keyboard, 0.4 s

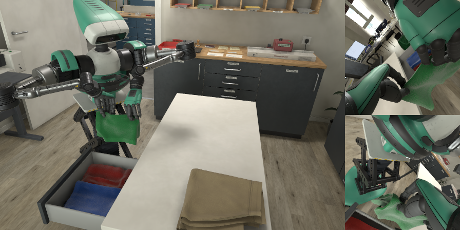R -319 580 1095, 12 99 -7, 24 4 97, 4, tips 14 33 125, 19 52 125, 7 52 127, -13 48 122, -28 49 109. L -181 583 1064, 9 99 -4, 26 1 97, 4, tips 18 -33 125, 22 -52 126, 9 -52 127, -12 -47 122, -27 -49 109. Base. Camera 1520, 1 47 88, 100 -2 0

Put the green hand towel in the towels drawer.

R> d1 f24 w5 i1 x4 L> d1 f24 w5 i1 x4
